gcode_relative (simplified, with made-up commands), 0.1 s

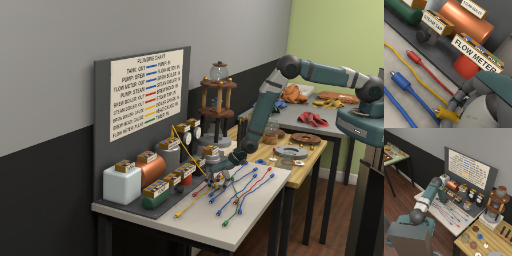R 637 -111 -2, 10 16 -98, 89 -45 2, 2, tips 17 35 105, 19 59 108, 7 44 63. Base. Camera 1184 1619 777, -23 -93 -27, -97 22 6

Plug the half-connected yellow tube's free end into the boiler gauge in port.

G91 G1 X0.6 Y-0.1 Z-0.2 A1.9 B-1.4 C-2.6 S0.0
